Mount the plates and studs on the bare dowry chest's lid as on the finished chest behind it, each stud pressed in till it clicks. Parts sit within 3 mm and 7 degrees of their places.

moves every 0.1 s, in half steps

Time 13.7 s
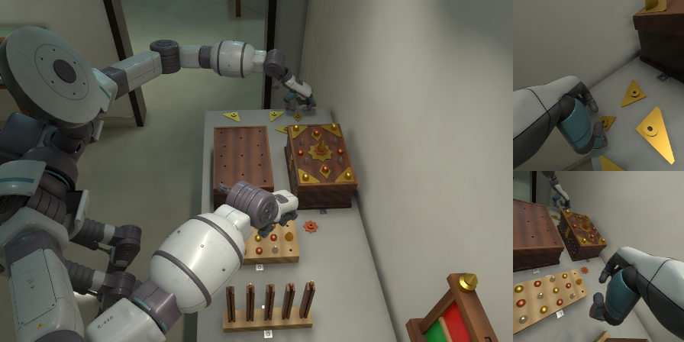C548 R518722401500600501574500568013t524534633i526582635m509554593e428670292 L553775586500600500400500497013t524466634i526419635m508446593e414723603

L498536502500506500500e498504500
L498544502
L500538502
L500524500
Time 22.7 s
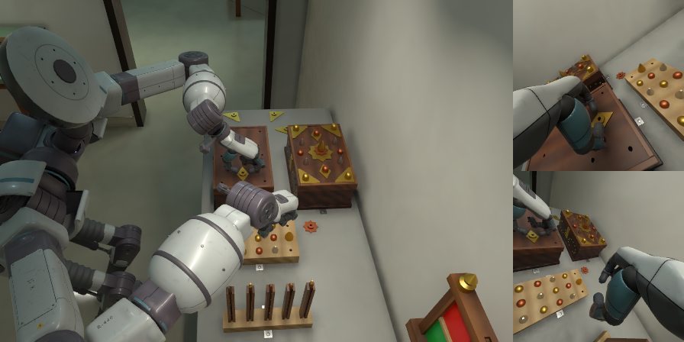C548 R518722401500600501574500568013t524534633i526582635m509554593e428670292 L495749472500600500400500497016t524467633i526417635m509445592e445722581

L503470522
L508462548
L513468579500498500500e442472558
L516482603500496500500t500503500i500497500e419476573
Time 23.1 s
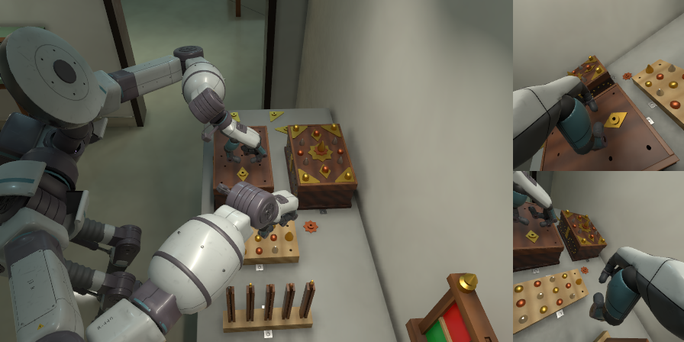C548 R518722400500600501574500568013t524534633i526582635m509554593e428670292 L497743481500600500400500496015t524467633i526417635m509446593e439718587

L516488611e409480573
L516496611500496500500t500503500e407486567
L518500609e408486559
L518506609500496500500e410488551
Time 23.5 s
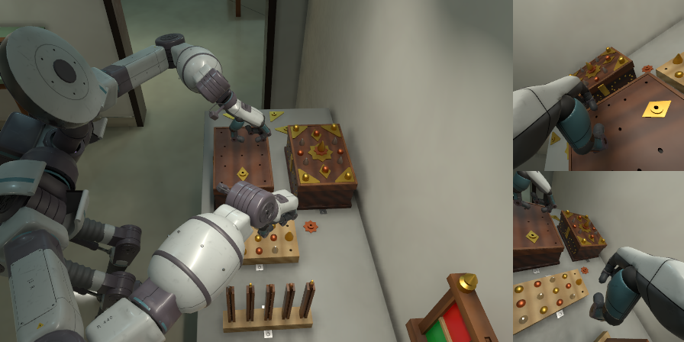C548 R518722401500600501574500568013t524534633i526582635m509554593e428670292 L501741504500600500400500494019t524470633i526414635m509446593e420714601

L518510609e410488547
L518516609500496500500e414488541
L516522607e417488535
L516530605500496500500e423488529
